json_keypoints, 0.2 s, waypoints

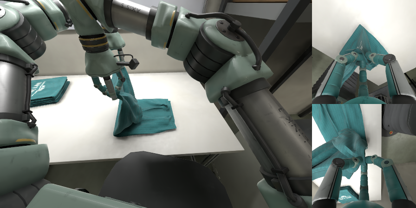R 358 218 267, 0 0 -100, -91 42 0, 3, tips 0 -10 142, 8 5 143, -7 4 143. L 571 295 266, -1 0 -100, 100 -4 -1, 1, tips 0 12 144, 6 -5 142, -4 -6 141. Base. Camera 106 19 500, 70 13 -70, 19 -98 0
{"right": {"points": [358.6, 218.0, 386.6, 368.9, 213.1, 266.6, 348.1, 222.8, 266.6], "thumb": [0.0, -10.4, 142.4], "index": [8.3, 4.7, 143.1], "middle": [-7.1, 4.5, 142.9]}, "left": {"points": [571.6, 295.2, 386.1, 581.6, 295.0, 266.1, 560.2, 295.8, 266.2], "thumb": [0.0, 11.6, 144.0], "index": [5.8, -4.6, 142.0], "middle": [-3.8, -6.1, 141.4]}, "base": [0.0, 0.0, 0.000]}

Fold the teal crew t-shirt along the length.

{"right": {"points": [358.8, 217.1, 386.9, 378.3, 208.0, 266.9, 339.2, 226.2, 266.9], "thumb": [0.0, 11.0, 128.6], "index": [-20.3, -11.5, 118.1], "middle": [20.9, -12.6, 116.9]}, "left": {"points": [571.6, 293.7, 386.6, 592.9, 293.1, 266.5, 549.0, 294.8, 266.8], "thumb": [0.0, -13.0, 127.6], "index": [-20.6, 11.3, 117.9], "middle": [19.9, 11.6, 118.9]}, "base": [-0.1, 0.2, 0.000]}
